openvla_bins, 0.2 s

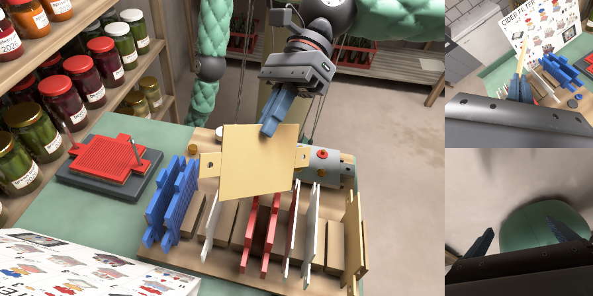R -100 126 1563, 45 43 78, -10 -85 52, 110. L 67 -32 454, -47 88 -4, -49 -22 84, 3. Base. Camera 1441, -1 -67 -74

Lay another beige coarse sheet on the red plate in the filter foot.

128 128 128 128 128 128 255 91 118 149 100 147 137 0 128 128 128
